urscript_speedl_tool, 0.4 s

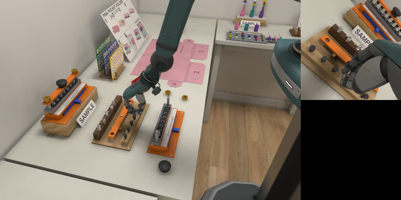R -52 599 717, 11 99 -2, -97 12 21, 3, tips 15 36 124, 24 56 126, 6 53 125. Base. Camera 1486, 0 60 80, 100 0 0

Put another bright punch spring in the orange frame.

speedl(in_tool([0.073, -0.158, 0.036, 0.33, -0.02, -0.16]), a=5)
rq_move(255)
set_thumb([0.000, 0.000, 0.000])
set_index([0.000, 0.000, 0.000])
set_middle([0.000, 0.000, 0.000])
set_base([0.000, 0.000, 0.000])
